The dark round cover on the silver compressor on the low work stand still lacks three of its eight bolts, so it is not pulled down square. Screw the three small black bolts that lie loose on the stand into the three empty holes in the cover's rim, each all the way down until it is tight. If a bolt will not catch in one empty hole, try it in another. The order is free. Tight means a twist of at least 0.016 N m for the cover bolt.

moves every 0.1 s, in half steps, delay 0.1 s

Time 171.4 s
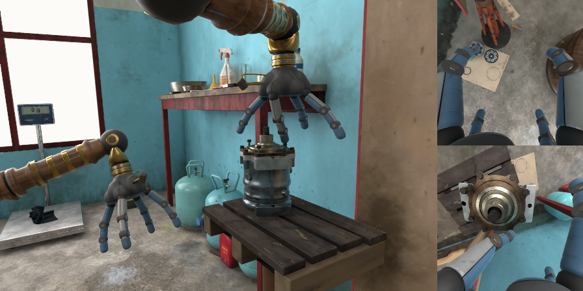C509 R541525435502600503569496573118t500502677i641500660m500640660r360500661e484460345 L438592441529591472497472404196t500610679i610500679m500390679r390500679e326551417

R498504496503596503500
R498504496503596503500
R498504496503598505500
R498504496503598505500
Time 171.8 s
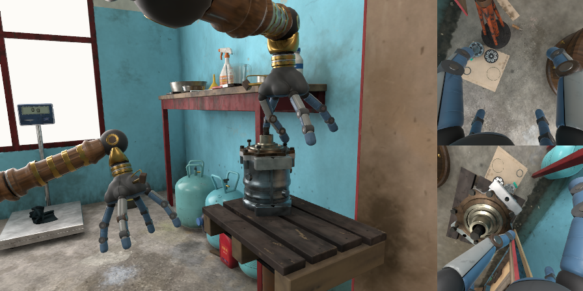C509 R541525435503600503598497517118t500503677i641500660m500640660r360500661e484462344 L438592441529591472497472404196t500610679i610500679m500390679r390500679e326552417

R497504497503596503500
R497502497503596503500e497504503
R498502496503598503500
R498502496503598503500
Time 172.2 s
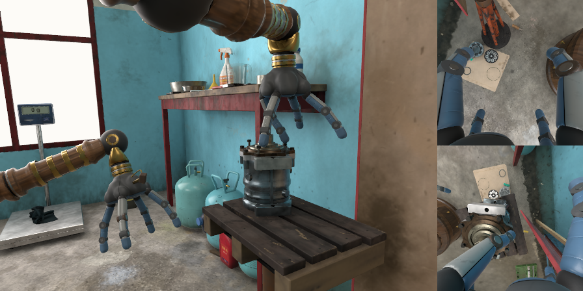C509 R541525435502600503580500439118t500503677i641500660m500640660r360500661e483463345 L438592441529591472497472404196t500610679i610500679m500390679r390500679e326552417

R497504497503596503500
R497504497503584503500
R498504496502548501500
R498504496500516500500
